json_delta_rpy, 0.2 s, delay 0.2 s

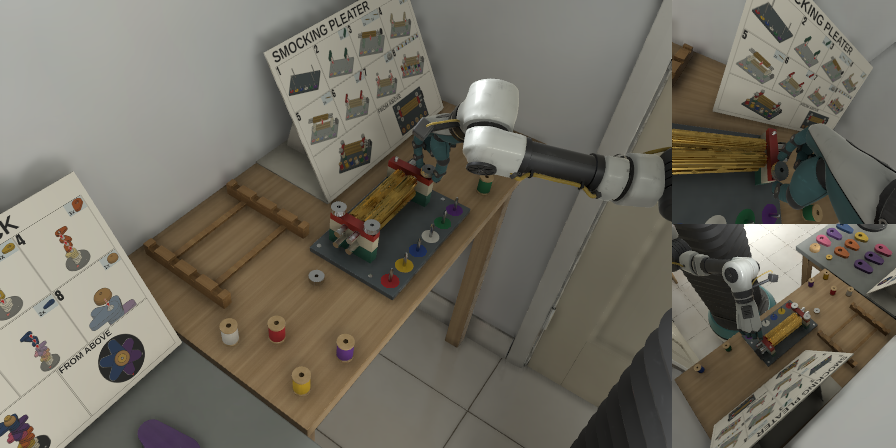R 449 -445 97, 0 -1 -100, 50 -87 1, 17, tips 11 24 125, 20 68 126, 6 44 69, -10 42 62, -22 41 56. Base. Camera 536 402 789, 6 -70 -71, -99 -12 3

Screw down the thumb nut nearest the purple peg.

{"arm": {"grip": 0.00, "thumb": {"thumb_x": 8.6, "thumb_y": 8.3, "thumb_z": -1.0}, "index": {"index_x": -6.6, "index_y": -9.0, "index_z": -3.0}}}
